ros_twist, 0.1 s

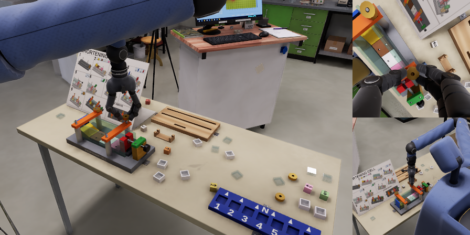R 621 -240 149, 1 -2 -100, 76 -65 2, 19, tips 0 -20 176, 15 20 178, -15 21 178. Base. Camera -103 -865 727, 75 40 -53, 48 -88 2

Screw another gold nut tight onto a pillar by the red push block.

twist: {linear: {x: 0.004, y: -0.006, z: -0.024}, angular: {x: 0.00, y: 0.00, z: 0.00}}
gripper: {position: 0.004}
thumb: {thumb_x: 0.000, thumb_y: 0.000, thumb_z: 0.000}
index: {index_x: 0.000, index_y: 0.000, index_z: 0.000}
middle: {middle_x: 0.000, middle_y: 0.000, middle_z: 0.000}
cmd_vel: {linear: {x: 0.000, y: 0.000}, angular: {z: 0.00}}
